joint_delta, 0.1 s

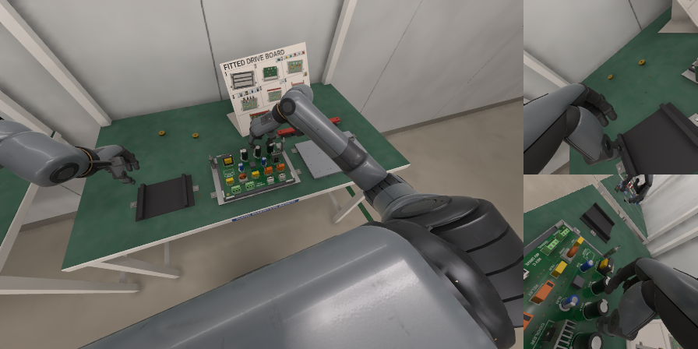R joints 19 41 -13 112 68 -78 -46, 557 -193 89, 20 -2 -98, 24 97 3, 23, tips 17 19 124, 26 74 125, 6 44 75, -13 40 67. L joints 67 91 -71 117 -113 51 -129, 527 229 150, 0 0 -100, -100 6 0, 35, tips 17 -21 124, 26 -72 125, 6 -72 125, -13 -40 66. Torso joints 648. Base. Head -21 56. Camera 116 -26 578, 52 -20 -83, -36 -93 0

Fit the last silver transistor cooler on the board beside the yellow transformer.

R464540560490558483445501t500500500i500500500m500500500r500500500 L500500500500499501501500t500499500i500501500m500501500r500500500 B500500500 E500500
